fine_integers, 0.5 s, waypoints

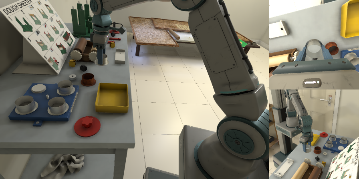R 579 -304 80, 1 1 -100, -17 99 1, 52. Base. Camera 323 329 438, 10 -79 -61, -97 -22 11
57851,-30403,7978,-2642,31200,128,5189,0,0,0

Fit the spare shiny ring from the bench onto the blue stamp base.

64789,-20588,11225,-2729,31202,113,4190,-13,0,-9
